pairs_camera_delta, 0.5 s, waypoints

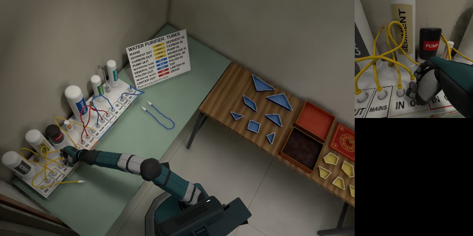R -630 231 1501, -66 59 47, -49 -81 33, 0, tips 18 34 106, 20 58 108, 6 33 91. Base. Camera 1580, 11 -45 -89

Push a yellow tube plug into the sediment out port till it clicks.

position x=-2 y=+7 z=+1 rotation rx=-0.2 ry=+0.0 rz=-0.1 thumb thumb_x=+1 thumb_y=+14 thumb_z=-9 index index_x=+1 index_y=-15 index_z=-10 middle middle_x=+0 middle_y=+2 middle_z=+3 | base forward=+0 left=+0 turn_left=+0.0
